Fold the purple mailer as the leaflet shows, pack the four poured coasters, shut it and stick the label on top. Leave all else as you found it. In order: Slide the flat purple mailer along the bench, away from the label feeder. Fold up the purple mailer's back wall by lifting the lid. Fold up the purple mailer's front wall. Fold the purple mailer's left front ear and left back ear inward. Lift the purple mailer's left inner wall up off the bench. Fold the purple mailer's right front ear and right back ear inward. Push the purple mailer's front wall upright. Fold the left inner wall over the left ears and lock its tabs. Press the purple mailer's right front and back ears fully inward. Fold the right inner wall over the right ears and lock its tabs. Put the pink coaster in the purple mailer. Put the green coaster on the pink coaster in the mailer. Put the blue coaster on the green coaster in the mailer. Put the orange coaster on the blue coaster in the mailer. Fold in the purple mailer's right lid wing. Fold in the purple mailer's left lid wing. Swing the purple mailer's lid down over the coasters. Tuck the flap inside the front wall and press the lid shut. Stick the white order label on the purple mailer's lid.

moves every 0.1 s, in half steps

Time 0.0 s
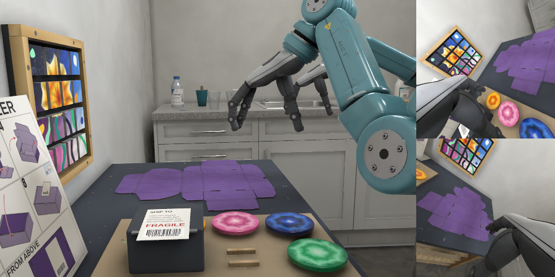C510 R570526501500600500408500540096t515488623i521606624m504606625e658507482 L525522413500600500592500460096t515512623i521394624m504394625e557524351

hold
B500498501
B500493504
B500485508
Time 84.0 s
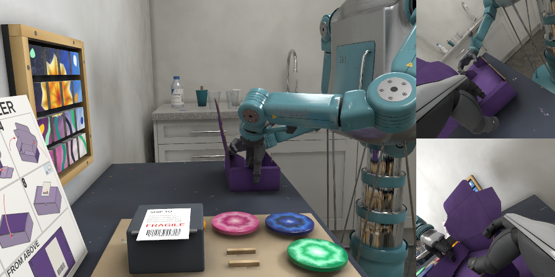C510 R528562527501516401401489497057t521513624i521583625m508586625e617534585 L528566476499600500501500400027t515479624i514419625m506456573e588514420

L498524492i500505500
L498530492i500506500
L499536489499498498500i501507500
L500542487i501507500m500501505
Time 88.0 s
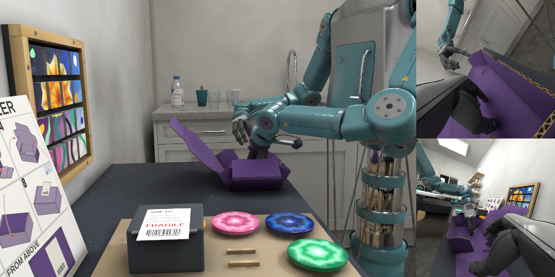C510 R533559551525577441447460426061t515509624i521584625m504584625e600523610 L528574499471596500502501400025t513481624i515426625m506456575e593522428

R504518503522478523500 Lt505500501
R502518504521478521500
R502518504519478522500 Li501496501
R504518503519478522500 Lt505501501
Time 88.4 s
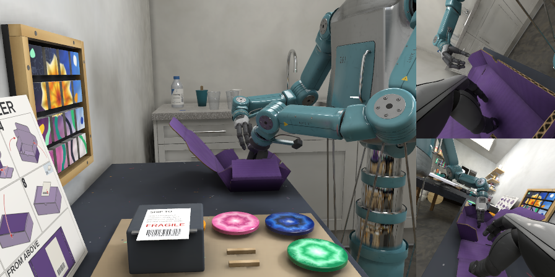C510 R534563552519588457467464413061t515509624i521584625m504584625e597521612 L528574499471596500502500400024t514481625i515426625m506456575e593522428

R504518503519478522500 Li500495501
R504518503520478524500 Lt505501500
R504518503522476523500 Lt506501500
R504518503521476521500 Lt506502500
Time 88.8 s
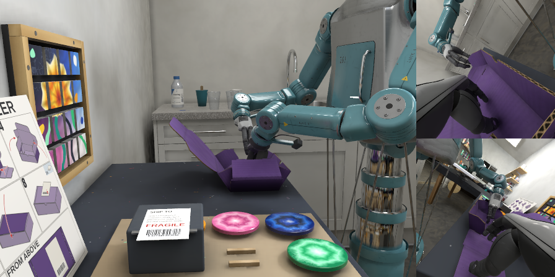C510 R535567553510596473488475404061t515509624i521584625m504584625e596520613 L528574499471596500502501400024t514481624i515426625m506456575e593522428

R504518503519478522500
R504518503518480520500
R504512503512488512500 Lt507501501i500494501
R500504500504494505500
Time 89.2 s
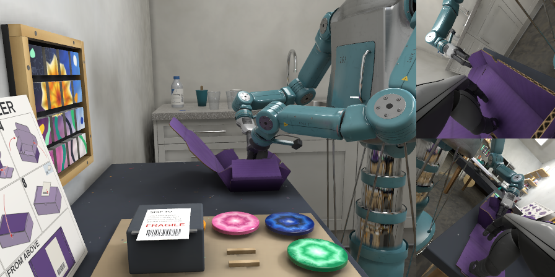C510 R536570554500599485501485401061t515509624i521584625m504584625e595519614 L528574499471596500502501400025t514481624i515426625m506456575e593522428

hold
Lt507502500i500493500
R497502499499502498500 Lt508502500
R493496499494510492500
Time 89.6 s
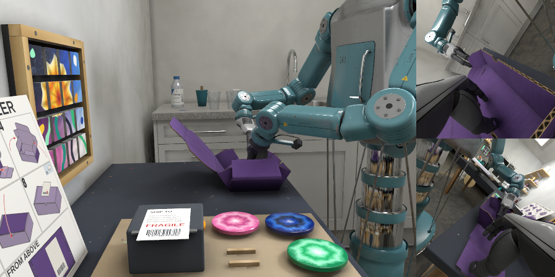C510 R536570554501599484501484401061t515509624i521584625m504584625e595519614 L528574499471596500502500400025t514481624i515425625m506456575e593522428

R487488500487518482500
R485484501484522476500 Lt508503501
R484482499484524475500 Li500493501
R484482499482524475500
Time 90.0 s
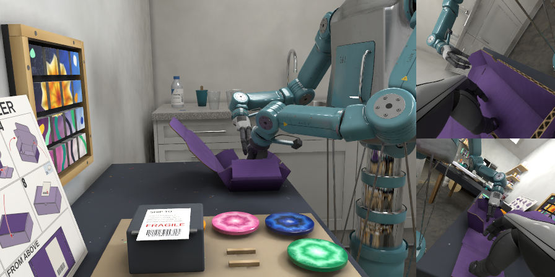C510 R533566553514595472481474405061t515509624i521584625m504584625e594519613 L528574499471596500502500400025t514481624i516425625m506456575e593522428

R482484500482524475500 Lt509503501
R483484501484524475500
R485484501484524476500
R486486498483524477500 Lt509504501i499493502
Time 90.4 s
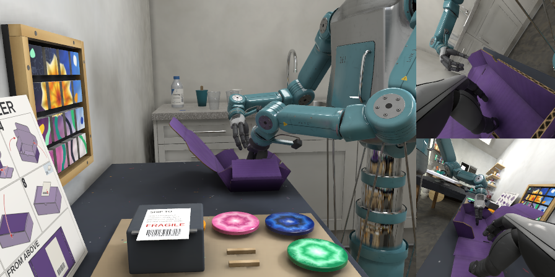C510 R531562553523587457460468414061t515509624i521584625m504584625e594520612 L528574499471596500502500400025t515481624i516425625m506456575e593522428

R486488498482522475500
R486488498484522475500
R485488496484524476500
R486490493484524476500 Li500494500
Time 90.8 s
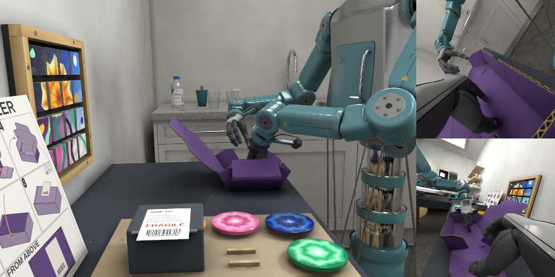C510 R528559552529576442441467427061t515509624i521584625m504584625e595522610 L528574499471596500502500400026t516481625i515424627m506457575e593522428

R488492493484524475500
R487494491484524475500 Li500495499
R487496491482524475500 Lt507504500
R486496489483524477500 Li500496500
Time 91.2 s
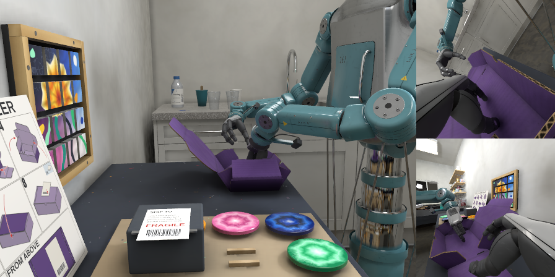C510 R526557549531562428423471443061t515509624i521584625m504584625e597523608 L528574499471596499502500400028t516482624i515422625m506457575e593522429

R487498486484522476500 Lt504501500i500499500
R489498485484522476500 Lt501491499i501509499m500500498
R489500485484524475500 Lt501481497i502519497m500500497
R488500484482524475500 Lt502474494i504527494m500500497
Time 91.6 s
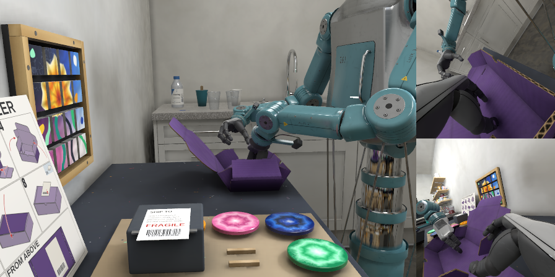C510 R524556546527547416411480460061t515509624i521584625m504584625e600526605 L528574499471596500502500400018t514475623i514428625m506457572e593522429

R488500484482524475500 Lt503477495i504523495m500500497
R488500484484524476500 Lt501494499i502512498m500500497
R491498485484524476500 Lt499521505i499486503m500500502
R490500483484524476500 Li499481504m500500502
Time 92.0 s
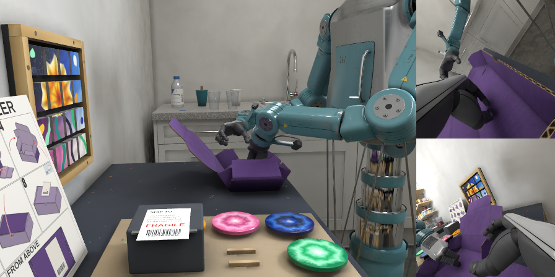C510 R521555542519532407403493478061t515509624i521584625m504584625e604528602 L528575499471596501502501400003t515465621i516437623m506457571e593522429

R490500483484524475500 Lt499522504i499479504
R489500481482524475500e518506491 Lt500521503i499479503m500500502
R484500476483522477500e515506489 Lt501519502i499479502m500500502
R480502467487518482500 Lt502516501i499478501m500500502
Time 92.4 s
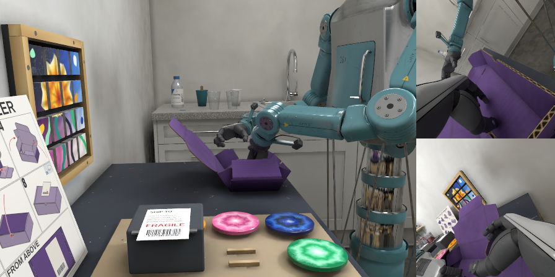C510 R518554537507518402400508494061t515509624i521584625m504584625e607530599 L528574499471596500502501400023t513481624i515429625m506457573e593522428

R477506460491512486500 Lt504513500i500479501
R476508458497506493500 Li500482501
R479512464 Lt505509501
R491520476 Lt505505501
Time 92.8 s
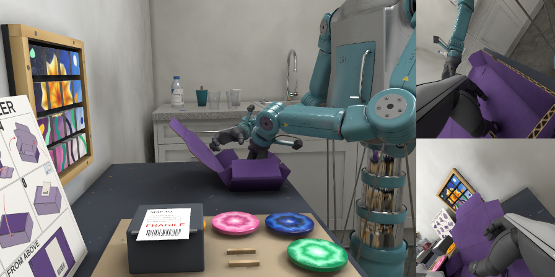C510 R514556529504515401401512497061t515509624i521584625m504584625e604531594 L528574499471596501502501400036t513488624i514417626m506457574e593522428

R502526490 Lt505502501i501490500
R514518496 Lt505500501i501497500
R523508498 Lt505498501i501499500
R529502500 Lt506497500i502501500
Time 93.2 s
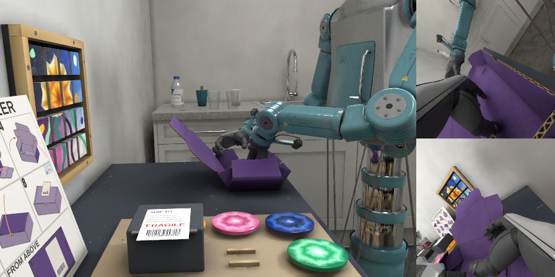C510 R518558528504515401401512498061t515509624i521584625m504586625e607532592 L528574499471596500502500400038t513489625i514415626m506457574e593522429

R530506499 Lt506496500i502503500
R530508499 Lt506494500i502505500
R530512497 Lt506493500i502507500
R530516497 Lt506491500i502509500
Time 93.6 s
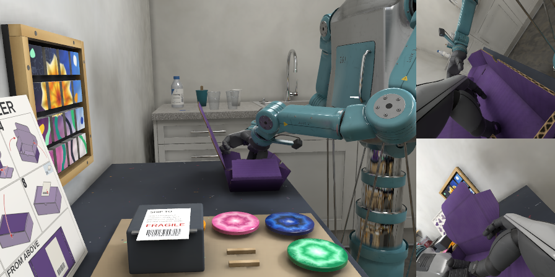C510 R524558528504516401401510498061t515509624i521584625m506586625e612532593 L528574499471596500502500400038t514489624i514415625m506457574e593522429

R527518496m498498499 Lt507490500i502511500
R519516498 Lt507488500i502513500
Rm497498500 Lt507487500i502515500
Lt507485499i502516499
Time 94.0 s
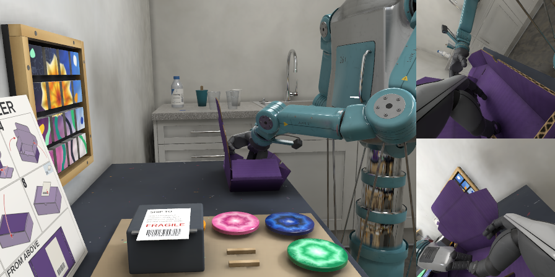C510 R527559528503516401400510498061t515509624i521584625m507585625e616532593 L528574499471596500502500400035t514488625i515420626m506457574e593522429

Rm496498501 Lt507484499i502515499
L505524496t507493499i502504499
R501514497m495498500 L508506503488496499500t507502500i502494500
R501516497 L513484514478492499500t507510501i502486501
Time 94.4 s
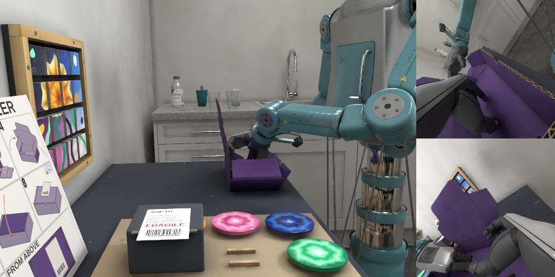C510 R526559528503516401400509498060t515509624i521584625m507584625e616532592 L529574499471595494504495400029t520484625i516424625m506457574e593522429

R502516499m494498500 L516460521470490503500t501514501i502483501
L513442527468490506500t495512500i500487500
Rm493500500 L518434525469488506500t494507499i498495499
L526432523473490504500
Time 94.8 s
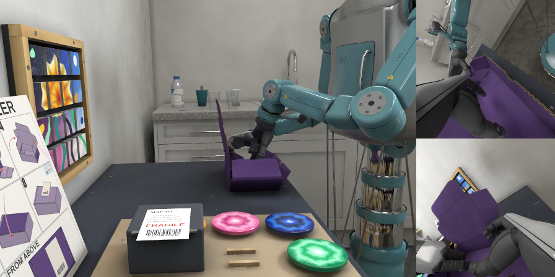C510 R526559528503516401400509498060t515509624i521584625m506583625e616532592 L533561503469590471512473404050t516497625i516408625m506457574e588521435

Rm493500500 L551440518481494502500
Rm492501500 L572454512
L590474508
Rm492501500 L594494507
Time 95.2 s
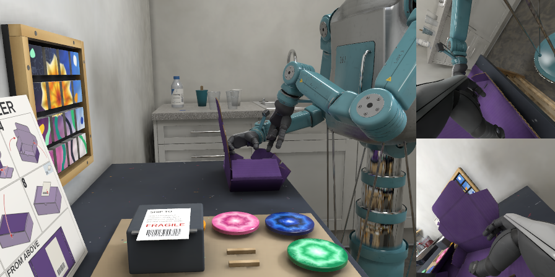C510 R526559528503516401400508498060t515509624i521584625m505584625e616532592 L549553506468588465514468406051t515498624i515408625m506457574e589522437

L575516504
Rm492501500 L550534503
L525548501
L507550501
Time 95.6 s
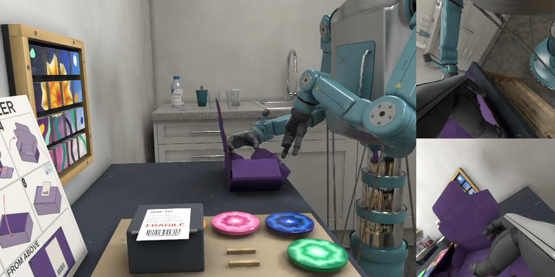C510 R526559528503516401400508498060t515509624i521584625m504584625e616532592 L559560506469588465514468406051t515498624i515408625m506457574e597526436

L487532500500500500500
Rm493502500 L471508498
L462496500
L461494501
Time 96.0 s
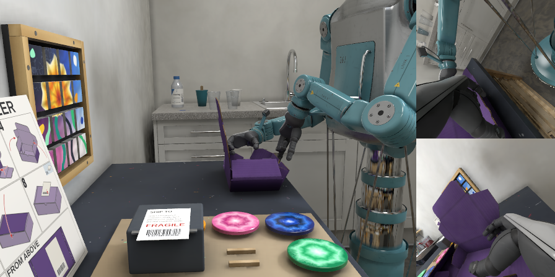C510 R526559528503516401400508498061t515509624i521584625m504584625e616532592 L554562506468588465514468406050t515498624i515408625m506457574e596526436

R504526500498498496500 L462494500
R506530499500500504500 L462494498
R508532498500500509500 L473498499
R508534498500500509500 Li499499500
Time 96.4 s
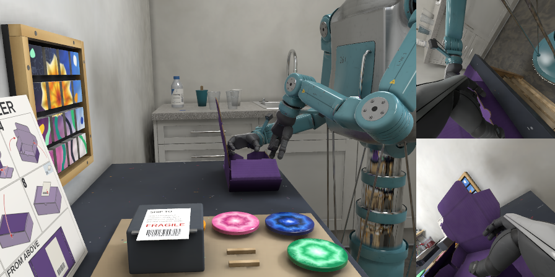C510 R527560527501516401400497498061t515509624i521584625m504586625e617533588 L548561506468588465514468406050t515498624i516409625m506457574e592524437

R507534497499498507500 Li499498500
R507534497499498507500e494502487 L497500499
L511490499
R504528498t498500500m493498500 L523476498i498498500
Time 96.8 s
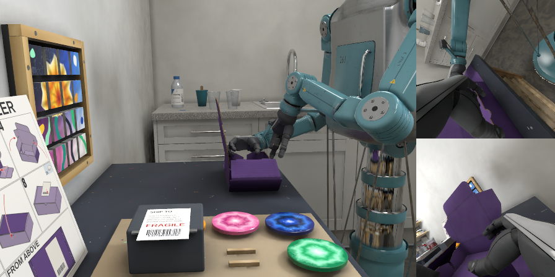C510 R527561527500516401401487498062t519509624i521584625m504587625e616534585 L549559506468588465514468406051t515498624i515407625m506457574e592524437

R504526498500500491500m493497500 L516452486503500496500i499500500
Rt495499500 L495432471506500495500i500501500
Rt494499500m494496500 L479444459517502490500
R504526500t493499500 L473470451525504484500
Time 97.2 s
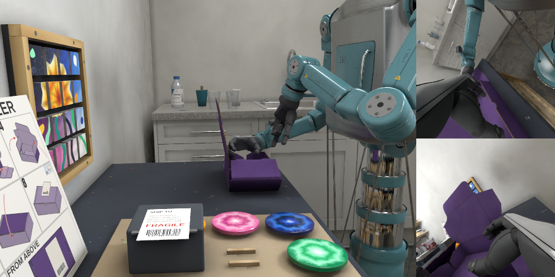C510 R527561527500516401401487498061t519509625i521584625m504587625e617534584 L549548500473592474511476404051t515498624i515408625m506457574e591522431

Rt492499500m494496500 L469488448528506480500
Rm494495500 L468496451530506479500
Rt492499499 L467500454531506481500
Rt492499499 L469500453531504481500
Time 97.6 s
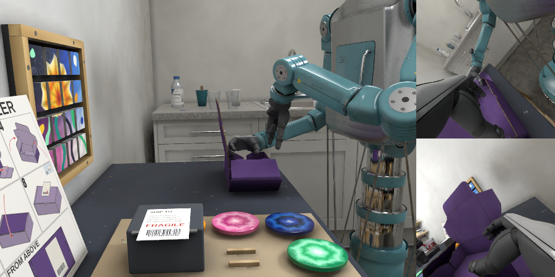C510 R527561527500516401401487498060t517510625i521584625m504586625e617534585 L543547490485599496505496400051t515498624i515408625m506457574e594519420

Rt492499499m494495500 L469502453532504483500
Rt491498499 L469506453533504485500
L470510455533504486500
Rt491498499 L470512459535504490500
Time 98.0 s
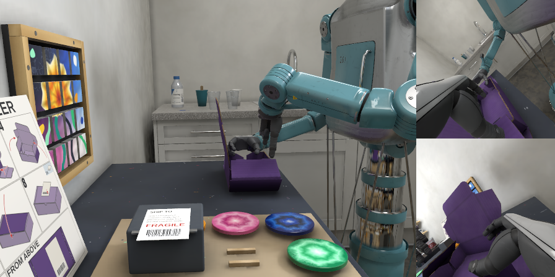C510 R527561527500516401401487498061t517509624i521584625m504585626e617534585 L538548481496598520503520402051t515498624i515408625m506457574e597517414

L471516461535502495500
Rt491498499 L471520463536502496500
Rt490499499 L472524464535502499500
L471524467535500499500
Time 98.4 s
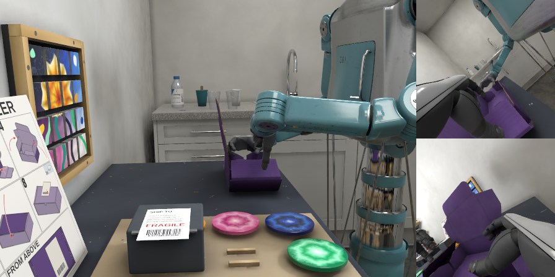C510 R527561527500516401401488498061t516509624i521584625m504585626e617534585 L532552474499589545502545411051t515498624i515408625m506457574e598518415

L474524468533500500500
Rm495495499 L475524470531500501500
L482516480521500501500
Rt490498499 L492508493509500500500
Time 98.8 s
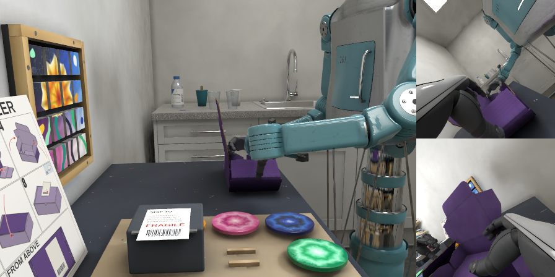C510 R527561527500516401401488498060t516509624i521584625m504584625e617534585 L528555470498579562502562421051t515498624i515408625m506457574e594519420

L497502499
Rt490499499m495496500
Lt500498500i500502500
L495514503504502500500t500492500i500507500
L492528506509502500500t500488500i500511500
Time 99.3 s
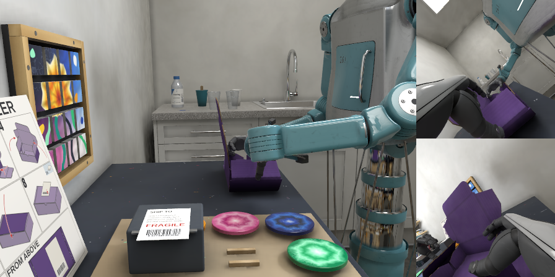C510 R527561527500516401401488498061t516509625i521584625m504584625e617534585 L528556470499578563501563422047t515496624i515411626m506457574e593519420

Rm495496500 L492528517509502500500t500488500i500511500
Rt489499498 L497518526502500499500t500489500i500511500
L497508530491500500500t500504500i500512500
L498504529482500500500i500512500
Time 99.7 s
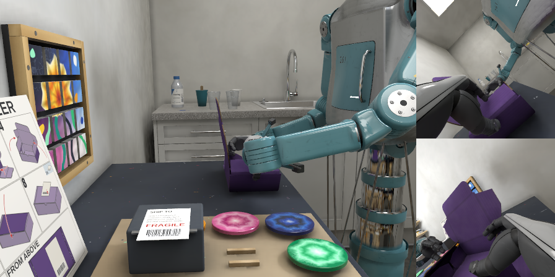C510 R527561527500516401401488498060t515509624i521584625m504584625e617534585 L527560475499577564501564423029t515485625i515425626m506457574e591519424

L498500528478500499500t500498499i501503499
Rt489499499m495497500 L498500528476500500500t501480497i502512496m500500498
L498502528473500499500t503463492i504525490m500500497
L497504526469500499500t504458486i505533485m500500497
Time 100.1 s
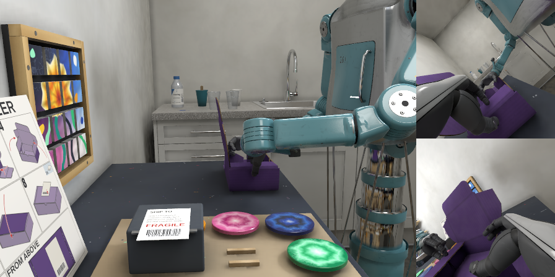C510 R527561527500516401401488498060t515509624i521584625m504584625e617534585 L528560480499587549501549413010t516474623i517441622m506457572e592520423

Rt490499499 L495508518467500500500t503471490i503521491m500500497
L497512517467500500500t502471489i502516493m500500497
L499514516466500498500t502472490i502513495m500500497
L499516516464500499500t502471489m500500497
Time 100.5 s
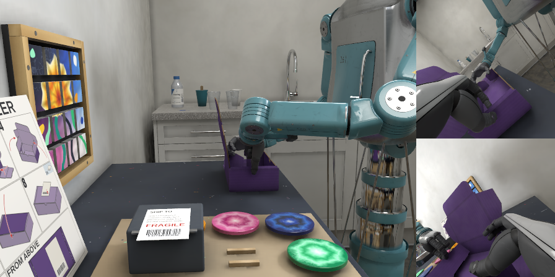C510 R527561527500516401401488498061t515509624i521584625m504585625e616534585 L527562480499597525501525403002t517470623i521450620m506457568e590517422

L501522515463500497500i500513494m500500497
L501526513463502497500t500478492i497508497m500500497
Rt490499499 L501530511463502497500t499485495i498503499m500500497
L500536509463500497500t500492498i500497502m500499498
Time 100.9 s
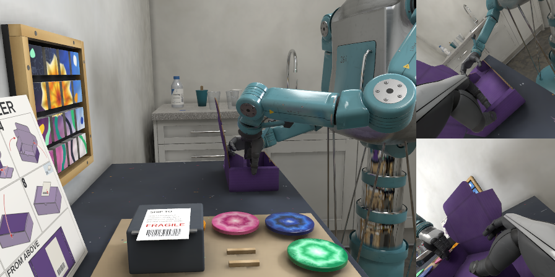C510 R527561527500516401401488498061t515509624i521584625m504586625e616534585 L527563480499600498501498400001t517470622i518450620m506457565e586515423

Rm496495500 L499536507466500498500t499497500i499493503m500499498
L498530505471500498500t500499500i499491503
L497524504479500499500t500502501i499493502m500499499
L498522501t500503501i499494502m500500501
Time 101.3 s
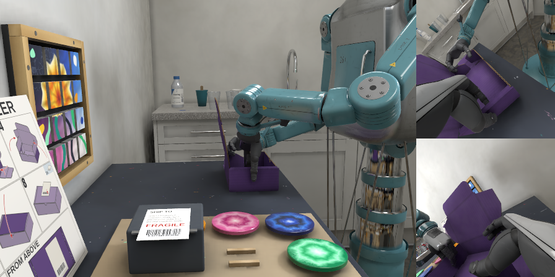C510 R527561527500516401401489498061t515509624i521584625m504585626e617534585 L527569481500597477502477403009t516472623i517441623m506455563e582514428

L500516500496502500500t500498500i500502500m500500502
Lt500492499i500506499
Rm495495499 L497502499500500500500t500499501i499496501m500501507
Li499493502
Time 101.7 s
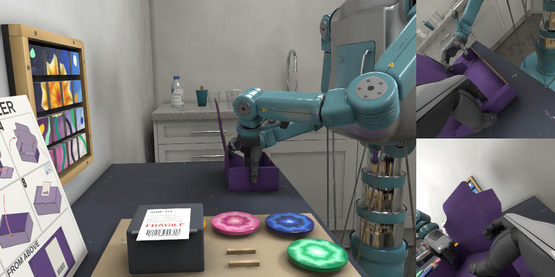C510 R527561527500516401401489498061t515508624i521584625m504585625e617534585 L527571480500597476501476403008t516471624i516440624m507456566e582514429

Lt500496499i500501500m500500508
L497502499t501479493i503521493m500500503
Rt490500499 L498502496t504465485i507535483m500500498
L498500496t505461480i507535480
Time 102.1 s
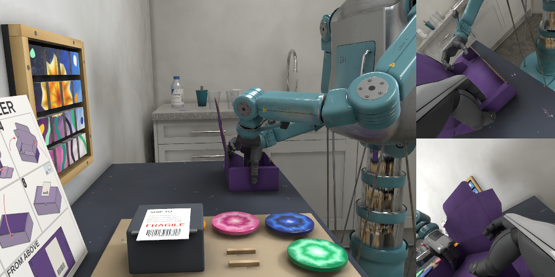C510 R527561527500516401401489498061t515508624i521584625m504585625e617534585 L527571480500597476501476403000t516466623i517447622m507457572e582514428

L497498499t505463480i506527484m500500497
L496498497m500500497
L498500496
Rm495495500 L498500496m500500497
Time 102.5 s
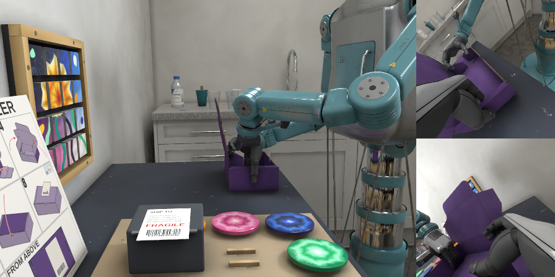C510 R527561527500516401401488498061t515508624i521584625m504585625e617534585 L527570479500597476501476403000t516464623i517447622m506455569e582514428

L498500496
Rt490501499
Lm500500497
hold
Rm495496500
Lt504470486i504523488m500500498
Lt502488496i502509496m500500499
Rm495495500 Lt500501500i499500500m500501500
Lt500501500i499499500
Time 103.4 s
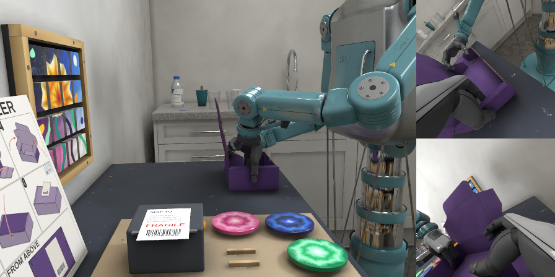C510 R527561527500516401401488498061t515509625i521584625m504585625e617534585 L528570479500597476501476403002t516466623i517445623m506454568e582514428

Lt500502500i500499500
Li500498500
Lt500502499i500498499
Lt500502499
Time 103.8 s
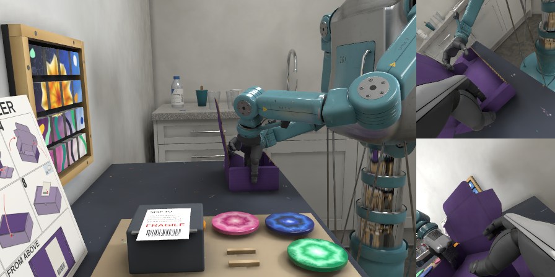C510 R527561527500516401401488498061t515509625i521584625m504585625e617534585 L528570479500597476501476403005t516468623i516441623m506454568e582514428

L496500497
L496496495502500499500t500501500
L497490495504500500500
L497488493506500499500
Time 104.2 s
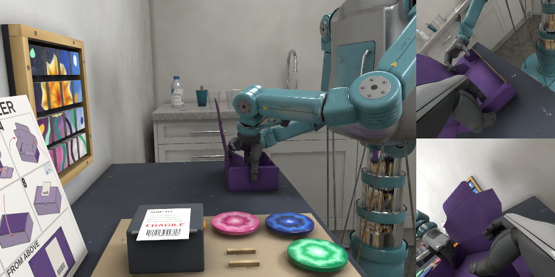C510 R527561527500516401401488498061t515509625i521584625m504585625e617534585 L527568479499598478501478402007t515470622i516440623m506454568e583514427

L497488495508500498500
L497488495515500499500i500503499
L498492496522500501500i500504499
L498498496518498500500
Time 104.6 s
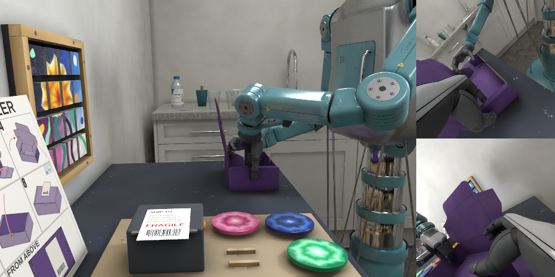C510 R527561527500516401401488498061t515509625i521584625m504585625e617534585 L528566479500599490501490401007t516470622i516440623m506455567e585514424

Rt490500498 Li501505499
hold
Li501506499
Rm496494500 L497500499
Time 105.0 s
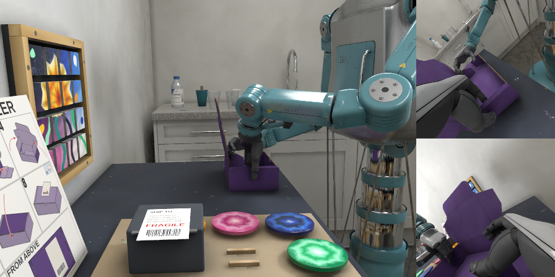C510 R527561527500516401401488498060t515510624i521584625m504585625e617534585 L527566479499600491502491400007t516470622i516440624m506455567e586515423

hold
Rt490499499 Li501506498
Lt499502502i499496501m500502507
Rm495495499 L497502499504500500500t500500502i499495502
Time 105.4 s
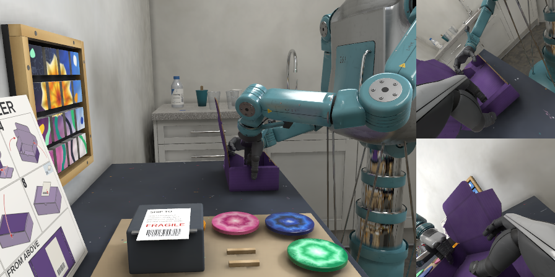C510 R527561527500516401401489498060t515509624i521584625m504584626e617534585 L527566479499600491502491400008t515471623i516438624m507456571e585515423

L498502496511500499500i499495502
L498502496513500499500t500496500
Rt490499500 L497502499511500499500t500495500
Rm495496500 L497502499509500500500
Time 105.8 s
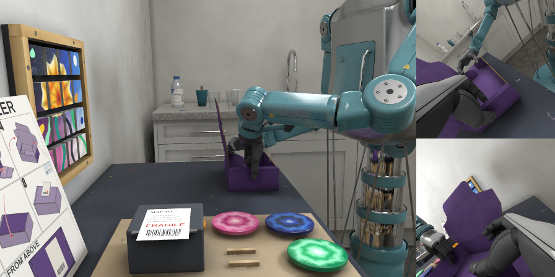C510 R527561527500516401401489498061t515508624i521584625m504584625e616534585 L527566479499600500502500400006t515467624i515434626m507457574e587515423

Lt500496500
Rm495496500 Lt500496500
Rt490501499 L498504501t500499500i500501499
Lt500498499i501508498m500500499
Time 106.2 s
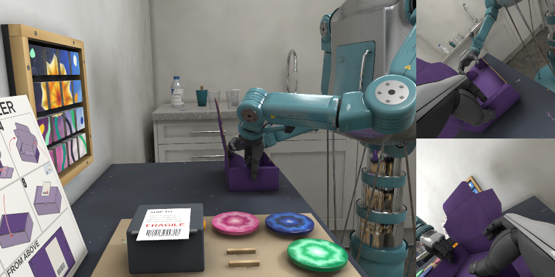C510 R527561527500516401401488498061t515508625i521584625m504584625e617534585 L527566478499600501502501400004t515465625i515434626m507457574e587515422

Lt500493497i501512497m500500497
Lt501489496i502514496
Lm500500497
Rt491502498 Li501509497m500500497
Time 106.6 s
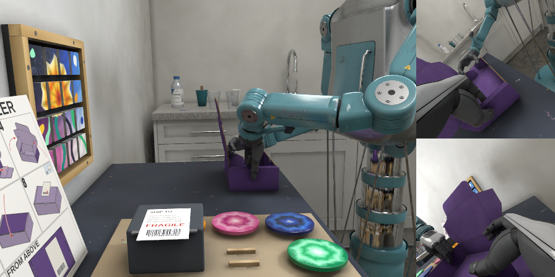C510 R527561527500516401401488498061t515508625i521584625m504584625e617534585 L527566478499600501502501400000t515462623i516441624m507457571e587516422

Rm495496499 Li501507498m500500497
Lm500500497
Lm500500497
Rm495497500 Lt501492497m500500497
